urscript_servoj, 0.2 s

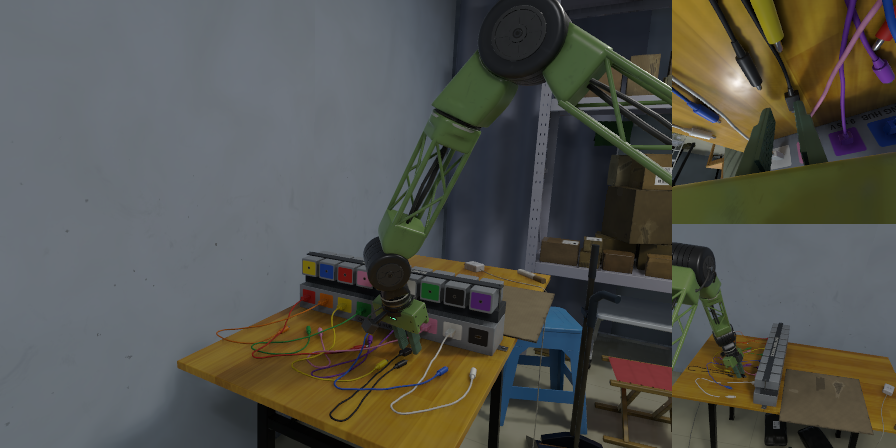R joints 3 48 108 -42 37 137, 813 -132 16, -10 -40 -91, 97 -23 0, 26. Torso joints 574. Base. Camera 457 751 472, 53 -83 -18, -84 -54 1
servoj([0.0456, 0.8323, 1.8763, -0.7245, 0.6512, 2.3901])
rq_move(192)
set_torso([0.574])
set_base([0.000, 0.000, 0.0000])

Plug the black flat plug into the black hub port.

servoj([0.0482, 0.8421, 1.8482, -0.7121, 0.6633, 2.3679])
set_base([0.000, 0.000, -0.0005])
